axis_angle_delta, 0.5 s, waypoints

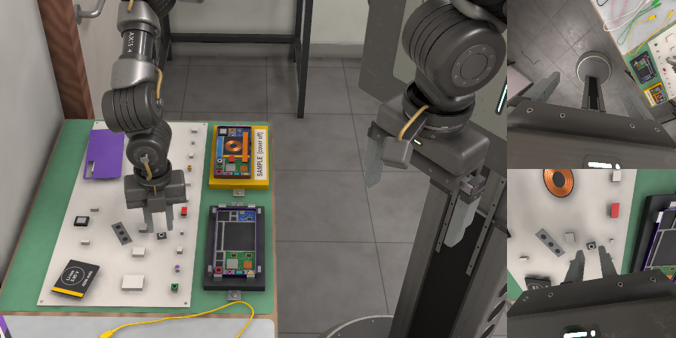R 431 -375 40, 0 0 -100, -87 49 0, 27. L 368 120 445, 0 0 -100, 0 -100 0, 110. Base. Camera 840 398 957, -48 -57 -67, -77 63 1

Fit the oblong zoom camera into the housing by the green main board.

right position: 0.0 0.0 -2.5; rotation: -0.36 -0.15 0.92 1.2
left position: 0.0 0.0 0.0
base: 0.0 0.0 0.0
